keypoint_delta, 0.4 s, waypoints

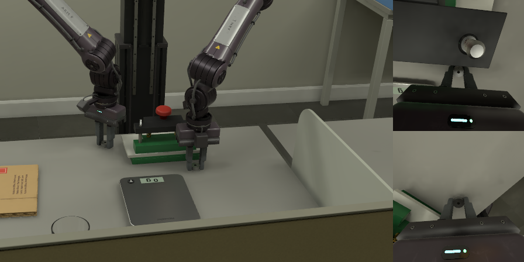R -201 901 1648, 0 100 0, -87 0 50, 24. L 57 902 1549, 0 100 0, 97 0 26, 23. Base. Camera 917, 3 46 89, 100 -7 0

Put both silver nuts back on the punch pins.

R500487500480500513521499488 L500500500478500494522500506 B500500500
